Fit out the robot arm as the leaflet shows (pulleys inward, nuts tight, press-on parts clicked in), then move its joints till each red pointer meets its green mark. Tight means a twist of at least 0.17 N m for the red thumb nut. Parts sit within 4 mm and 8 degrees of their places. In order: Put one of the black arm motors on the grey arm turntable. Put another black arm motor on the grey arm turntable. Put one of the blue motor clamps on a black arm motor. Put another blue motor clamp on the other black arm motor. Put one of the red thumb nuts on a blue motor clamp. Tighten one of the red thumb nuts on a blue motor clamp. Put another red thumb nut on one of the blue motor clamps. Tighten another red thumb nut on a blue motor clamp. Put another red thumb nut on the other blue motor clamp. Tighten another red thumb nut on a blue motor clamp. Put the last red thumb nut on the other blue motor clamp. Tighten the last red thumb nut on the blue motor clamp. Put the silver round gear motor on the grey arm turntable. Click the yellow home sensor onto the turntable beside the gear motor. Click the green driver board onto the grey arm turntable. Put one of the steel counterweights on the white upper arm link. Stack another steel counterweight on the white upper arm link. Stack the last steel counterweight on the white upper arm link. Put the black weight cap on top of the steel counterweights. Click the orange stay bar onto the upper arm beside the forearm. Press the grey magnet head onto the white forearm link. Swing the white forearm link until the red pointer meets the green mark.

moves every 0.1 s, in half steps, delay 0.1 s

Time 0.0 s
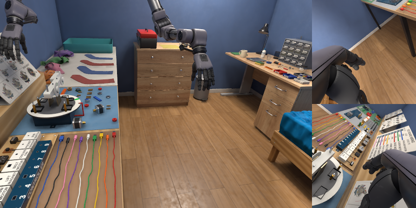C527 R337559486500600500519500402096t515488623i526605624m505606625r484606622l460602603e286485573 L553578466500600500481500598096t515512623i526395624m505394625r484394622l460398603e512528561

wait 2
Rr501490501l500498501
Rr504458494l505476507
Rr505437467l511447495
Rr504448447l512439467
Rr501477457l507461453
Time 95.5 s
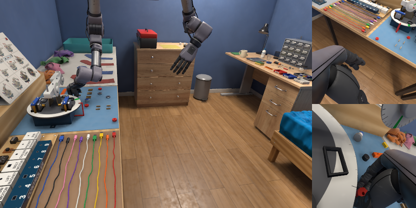C527 R380634514498600502417497556017t514524626i521555627m505559626r489540566l473537559e409536562 L533571519464581547540468586096t515512623i526395624m505394625r484394622l460398603e559523599

Rt502520494i499493496m500494496r500500497l500500497
Rt502524493i499491496m500492496
Rr500500497
Rt502522494r500500497l500500498
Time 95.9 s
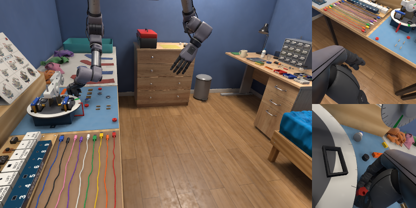C527 R380634514497600502417497556015t514527625i521554625m505559625r489540563l473537557e409536562 L533571519464581547540468586096t515512623i526395624m505394625r484394622l460398603e559523599

Ri499491497l500500498
Rr500500497l500500498
Rr500501497l500501498
R499490504
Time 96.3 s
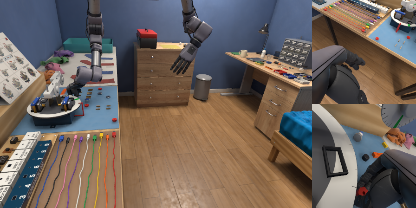C527 R380634514497600502417497556015t514527625i521554626m505559625r489540560l473537554e409536562 L533571519464581547540468586096t515512623i526395624m505394625r484394622l460398603e559523599

R499466504r500501498l500501498
R507452498499492502500
R520450493497476500500t502520494i499490496m500491496r500501498l500501498
R534454488496458499500
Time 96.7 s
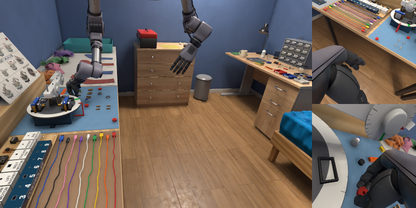C527 R380628514497600502416496554015t514527625i521555626m505559625r488541558l473539552e409534566 L533571520464581547540468586096t515512623i526395624m505394625r484394622l460398603e559523599

R540460480494442498500
R538462471494434498500
R535462466494432498500
R528460461495430496500
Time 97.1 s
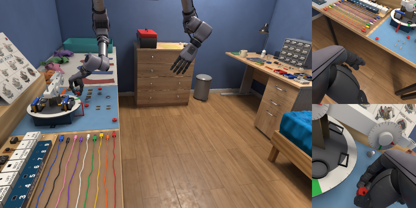C527 R389618510498600498401499517015t514527625i521555626m505559625r488542556l472539551e415530577 L533571520464581547540468586096t515512623i526395624m505394625r484394622l460398603e559523599

R525460459496428495500
R520462455496428495500
R519466454497430498500
R514468453497430498500
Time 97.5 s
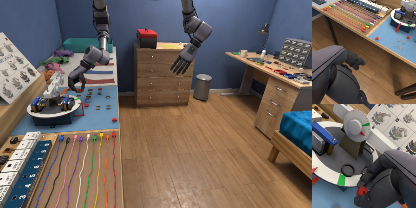C527 R395609500503600496409501459015t514527625i521555626m505559625r488542556l472539551e415525584 L533571520464581547540468586096t515512623i526395624m505394625r484394622l460398603e559523599

R513468452498430496500
R510470453500428497500
R508474452500428497500
R507478453500430497500
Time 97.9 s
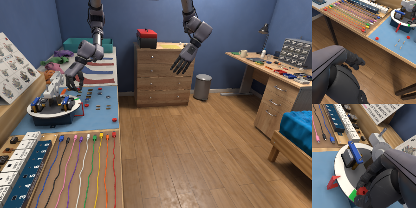C527 R398603489507600498443503418015t514527625i521555626m505559625r488542556l472539551e406522586 L533571520464581547540468586096t515512623i526395624m505394625r484394622l460398603e559523599

R506478455498430499500
R504480458498430499500
R502484460498430499500
R504486461500432500500
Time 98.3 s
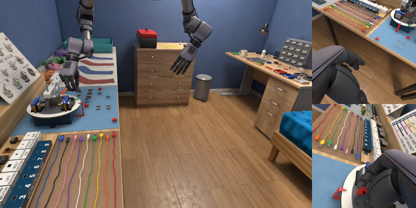C527 R399599481507600501486502401015t514527625i521555626m505559625r488542556l472539551e390521580 L533571520464581547540468586096t515512623i526395624m505394625r484394622l460398603e559523599

R503486462500430500500
R502488464500428500500
R499490467500430500500
R501492471500432497500
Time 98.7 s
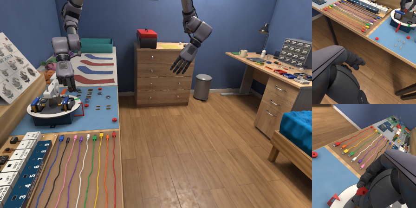C527 R399596472505600504544502410015t514527625i521555626m505559625r488542556l472539551e372519567 L533571520464581547540468586096t515512623i526395624m505394625r484394622l460398603e559523599

R500492473500430497500
R496492475500430500500
R497494478498430499500
R495496479498430499500
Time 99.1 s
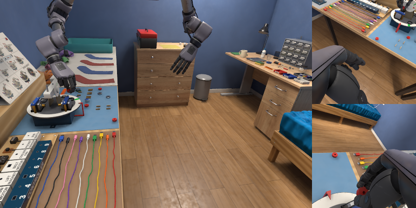C527 R399594466502600505583501445014t514527625i521555626m505559625r488542556l472539551e361516551 L533571520464581547540468586096t515512623i526395624m505394625r484394622l460398603e559523599

R495498479498430499500
R494500481500430497500
R493504482500430497500
R490506480500430497500
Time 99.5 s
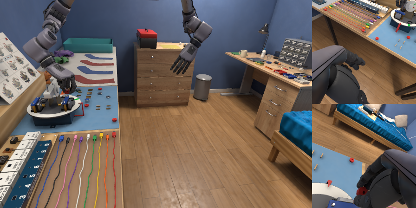C527 R399594463501600503599499488014t514527625i521555626m505559625r488542556l472539551e363520537 L533571520464581547540468586096t515512623i526395624m505394625r484394622l460398603e559523599

R489508482501430498500
R486512482501432498500
R484516481500432497500
R486520485501442498500
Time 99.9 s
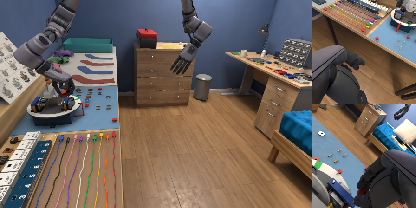C527 R396596458503600502589496546014t514528625i521554625m505559625r488542556l472539551e374527522 L533571520464581547540468586096t515512623i526395624m505394625r484394622l460398603e559523599

R492524491502464501500
R497522498502484501500
hold
Rt502517496m500492497r500501500l500501499
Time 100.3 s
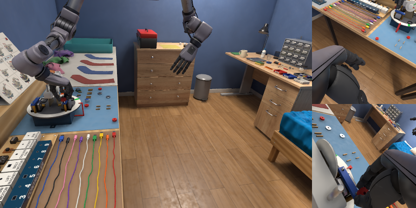C527 R394601456504600503576495565014t514528625i521554625m505559625r488542556l472539551e384531512 L533571520464581547540468586096t515512623i526395624m505394625r484394622l460398603e559523599

R499500502t502514496i499493497m500493497
hold
Rm500493497
hold
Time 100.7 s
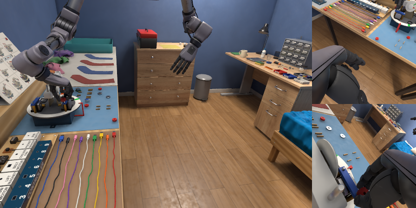C527 R394601456503600503576496565014t514527625i521554625m505559625r488543556l472540550e384531512 L533571520464581547540468586096t515512623i526395624m505394625r484394622l460398603e559523599

R498502499
hold
hold
hold
R512488511499502502500
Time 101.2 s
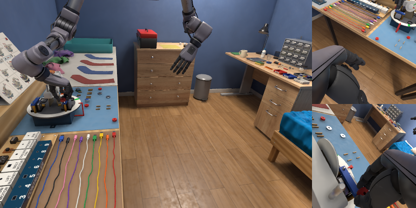C527 R394601456503600503576496565014t514527625i521554625m505559625r488543556l472540550e385531511 L533571520464581547540468586096t515512623i526395624m505394625r484394622l460398603e559523599

R528480523498506503500
R548502540498518506500
R564532552498528506500t502517496i499492497m500492497
R570550564499532502500t502518495m500491496
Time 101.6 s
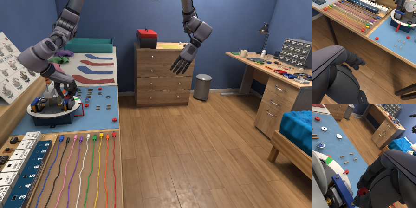C527 R399599461500600501580499560014t514527625i521554625m505559625r488543556l472540550e384532519 L533571519464581547540468586096t515512623i526395624m505394625r484394622l460398603e559523599

R566558563498534499500t502516496m500492497
R557564561498532499500t502518495i499491496m500491496
R551568562500530497500t502520495i499490496m500490496
R542570561501530496500
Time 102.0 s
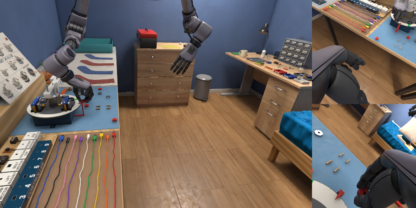C527 R412610473500600501591500541014t514528625i521554625m505559625r488543556l472540550e391536536 L533571520464581547540468586096t515512623i526395624m505394625r484394622l460398603e559523598

R529566551499524494500
R517554537499516494500
R509540524500510497500
R503530512
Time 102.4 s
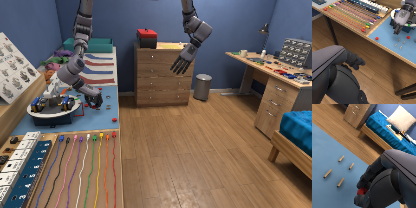C527 R421626486504600501598496521014t514528625i521554625m505559626r488543556l472540550e396537545 L533571520464581547540468586096t515512623i526395624m505394625r484394622l460398603e559523599

R501526506t501514496i499493497m500492496
R500522500
R501520498
R500512500t502515496m500493497
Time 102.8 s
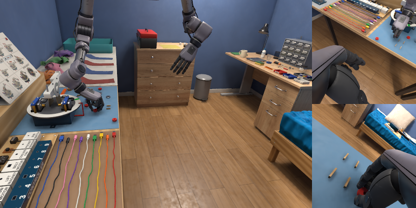C527 R421632487504600501598496519014t514527625i521553625m505559625r488543556l472540550e398538543 L533571520464581547540468586096t515512623i526395624m505394625r484394622l460398603e559523599

hold
hold
R500500500
Rt501512497i500495498m500495498
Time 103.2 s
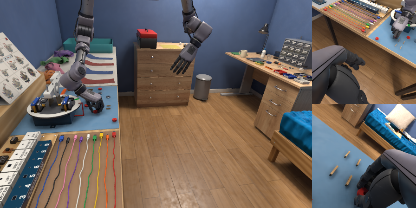C527 R421634487504600501598496519014t514527625i521553625m505559625r488543556l472540550e399538543 L533571520464581547540468586096t515512623i526395624m505394625r484394622l460398603e559523599

Rt500504499i500498499m500498499
Rt500499500i500501500m500501500
hold
Rt500499500i500501500m500501500
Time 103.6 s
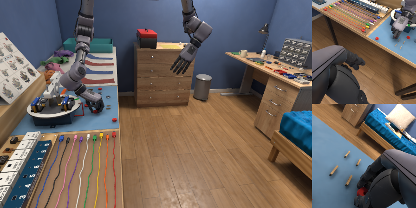C527 R421634487504600501598496519016t514526625i521554625m505560625r488543556l472540550e399538543 L533571520464581547540468586096t515512623i526395624m505394625r484394622l460398603e559523599

Ri500501500m500501500
Rt500497500i500503500m500503500
Rt501495500i501509500m500507500r500499503l500499503
Rt501493499i501515500m500509499r500498506l501498505
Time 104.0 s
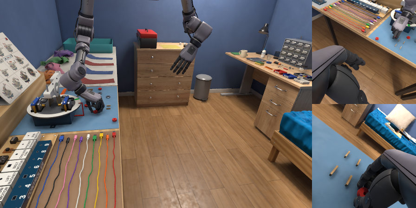C527 R421634487504600501598496519020t514524625i521556625m505562625r488543556l472540550e399538543 L533571520464581547540468586096t515512623i526395624m505394625r484394622l460398603e559523599

Ri501514501m500509500r500497507l501498506
Rt500498499i501509500m500505500r500499506l500498505
Rt500501500l500499504
R500498500t500502500r500500502
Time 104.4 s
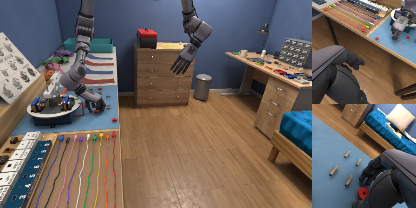C527 R421634487504600501598496519038t515518624i523572626m505572625r489540563l473538556e399538543 L533571520464581547540468586096t515512623i526395624m505394625r484394622l460398603e559523599

R500480500t500503500r500500502l500500502
R500460500
R500456500r500500501
R500460500
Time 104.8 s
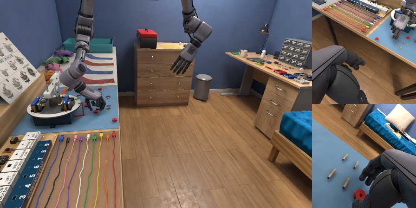C527 R421631487504600501598496519037t515520624i523573625m505572625r489540566l473537559e397538545 L533571520464581547540468586096t515512623i526395624m505394625r484394622l460398603e559523599

R498478499
hold
R500500500
hold
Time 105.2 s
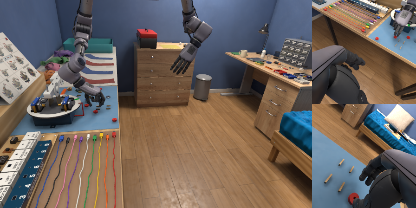C527 R421624487504600501598496519036t515521624i523573625m505572625r489540566l473537560e395537548 L533571520464581547540468586096t515512623i526395624m505394625r484394622l460398603e559523599

hold
R499500494500502500500
R497502488
hold
hold
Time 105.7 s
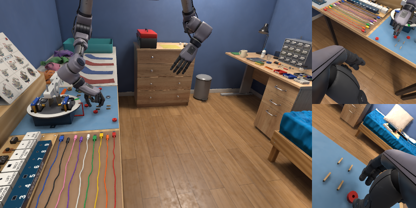C527 R421624486504600501598496518036t515521624i523573625m505572625r489540566l473537560e395537547 L533571520464581547540468586096t515512623i526395624m505394625r484394622l460398603e559523599

hold
hold
R500516500
R500532500
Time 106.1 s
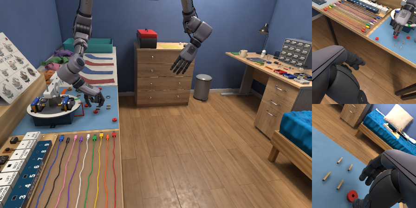C527 R421625486504600501598496519036t515521624i523573625m505572625r489540566l473537560e395537546 L533571520464581547540468586096t515512623i526395624m505394625r484394622l460398603e559523599

R500536500
R500534500498500499500
R500528500
R500518500
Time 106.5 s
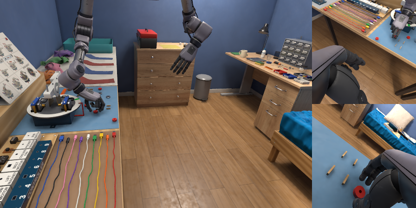C527 R421633486504600500598496519036t515521624i523573625m505572625r489540566l473537560e398538543 L533571520464581547540468586096t515512623i526395624m505394625r484394622l460398603e559523599

hold
R500502500
R500502500
Rt500502500i500498500m500497500
Rt500504500i500496500m500495500
Rm500495500
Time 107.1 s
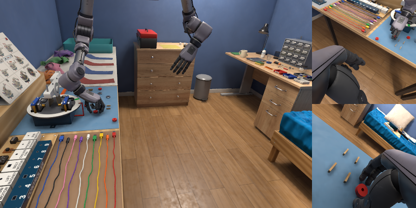C527 R421634486504600500598496519035t515522624i523572625m505572625r489540566l473537560e398538541 L533571520464581547540468586096t515512623i526395624m505394625r484394622l460398603e559523599

Ri500496500m500495500
Rt500504500i500496500m500495500
Rt500504500i500496500m500495500
Rt500505500i500496500m500495500
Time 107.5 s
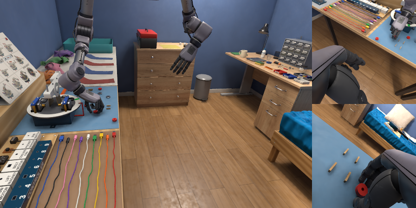C527 R420634486504600500598496519028t515523624i522567625m505565625r489540566l473537560e398538541 L533571520464581547540468586096t515512623i526395624m505394625r484394622l460398603e559523599

Rt500506500i500496500m500495500
Rt500506500i500496500m500495500
Rt500507500i500496500m500495500
Rt500508499i500496500m500499499
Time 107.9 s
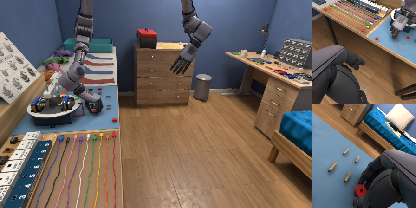C527 R420634485504600500598496519022t515524625i522562625m505559626r489540566l473537560e398538541 L533571520464581547540468586096t515512623i526395624m505394625r484394622l460398603e559523599

Rt500504499i500496500m500500499
Rt500506499i500501500m500498499
Rt501513498i500498499m500494499r500500499l500500499
Rt501519495i500495498m500492497r500500497l500500497
